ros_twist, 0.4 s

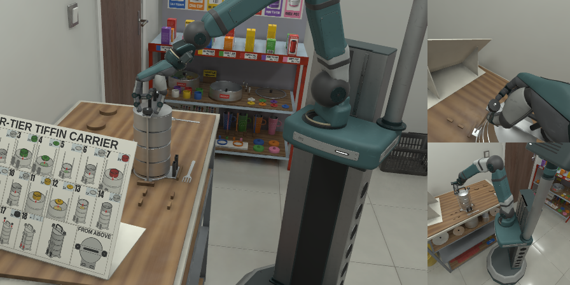R 499 -336 1148, 26 14 -96, 47 -88 1, 18, tips 14 24 124, 15 70 125, 6 43 71. Base. Camera 1325 459 1620, -74 -51 -45, -59 80 6

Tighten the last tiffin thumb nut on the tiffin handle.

twist: {linear: {x: 0.004, y: 0.003, z: -0.001}, angular: {x: -0.75, y: 0.70, z: 1.33}}
gripper: {position: 0.018}
thumb: {thumb_x: 0.000, thumb_y: 0.000, thumb_z: 0.000}
index: {index_x: 0.000, index_y: 0.000, index_z: 0.000}
middle: {middle_x: 0.000, middle_y: 0.000, middle_z: 0.009}
cmd_vel: {linear: {x: 0.000, y: 0.000}, angular: {z: 0.000}}
